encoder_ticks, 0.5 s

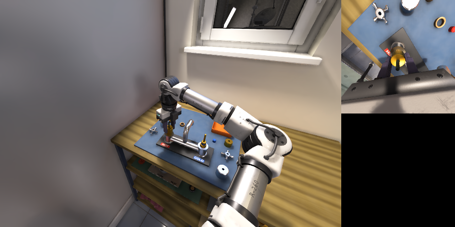R joints 34 97 -77 101 -80 101 -165, 712 145 103, -1 0 -100, 81 -59 -1, 35. Torso joints 498. Base. Camera 255 22 526, 79 20 -58, 25 -97 0
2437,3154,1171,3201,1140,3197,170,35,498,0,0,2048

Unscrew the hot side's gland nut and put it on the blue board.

2410,3228,1234,3133,1211,3257,208,26,498,0,0,2048
